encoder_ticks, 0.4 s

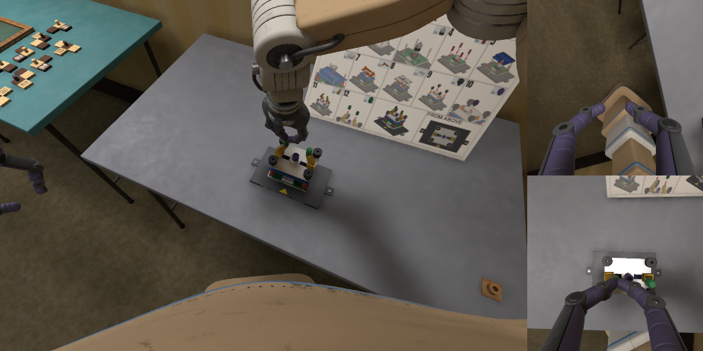R joints 106 -6 -120 81 -68 6 -62, 443 -87 165, 23 -13 -97, -50 -86 -1, 0, tips 0 -4 145, 0 9 147. L joints 130 62 -129 123 -77 11 -81, 307 399 218, 0 0 -100, 68 -73 0, 29, tips 0 23 146, 0 -22 146. Torso joints 516. Base. Head -5 60. Camera 84 -3 619, 50 -4 -87, -8 -100 0
3254,1975,688,2975,1275,2113,1340,0,0,-4,145,0,9,147,3521,2759,575,3452,1170,2177,1126,29,0,23,146,0,-22,146,516,0,0,2048,1993,2730

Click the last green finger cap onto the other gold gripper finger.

3263,1982,696,2992,1270,2115,1347,1,0,-2,144,0,0,143,3525,2762,575,3457,1168,2177,1128,29,0,23,146,0,-22,146,516,0,0,2048,1992,2730
